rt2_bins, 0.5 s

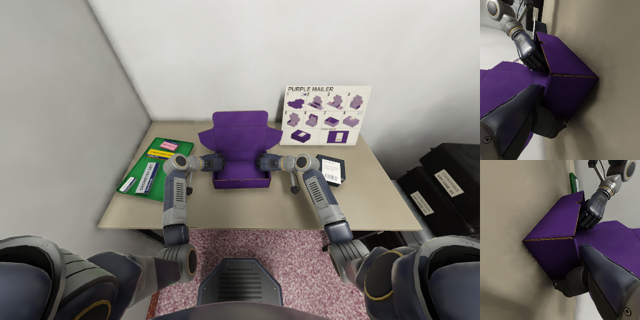R 565 -124 828, 61 1 -79, 1 100 2, 14, tips 12 33 125, 20 63 124, 4 61 125, -13 61 122, -28 67 109. L 560 114 831, 61 1 -79, -4 100 -2, 11, tips 16 -36 123, 21 -62 124, 4 -62 124, -12 -62 121, -27 -63 109. Base. Head 0 52. Camera 109 -1 1459, 61 0 -79, 0 -100 0

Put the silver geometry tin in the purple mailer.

0 120 127 174 128 128 127 140 130 117 128 129 137 129 128 138 128 128 139 128 128 136 128 120 129 172 126 130 130 151 127 140 130 128 120 129 128 120 129 128 120 128 128 119 129 128 128 128 128 128
